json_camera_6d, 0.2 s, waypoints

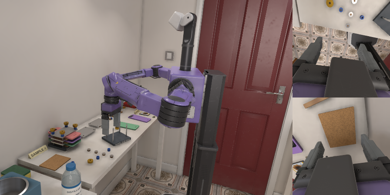R -235 65 1633, -6 96 27, -86 -19 47, 94. L -159 138 959, -6 96 27, 34 -23 91, 90. Base. Camera 566, 6 -96 -27
{"right": {"position": [-0.235, 0.065, 1.633], "rotation": [-0.500, 0.201, -0.842, -0.863, -0.187, 0.468], "gripper": 0.094}, "left": {"position": [-0.159, 0.138, 0.959], "rotation": [-0.938, -0.149, 0.312, 0.340, -0.230, 0.912], "gripper": 0.090}, "base": [0.000, 0.000, 0.000]}

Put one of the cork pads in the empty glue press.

{"right": {"position": [-0.240, 0.076, 1.627], "rotation": [-0.501, 0.200, -0.842, -0.863, -0.188, 0.469], "gripper": 0.094}, "left": {"position": [-0.158, 0.138, 0.959], "rotation": [-0.938, -0.149, 0.312, 0.340, -0.230, 0.912], "gripper": 0.090}, "base": [0.000, 0.000, 0.000]}
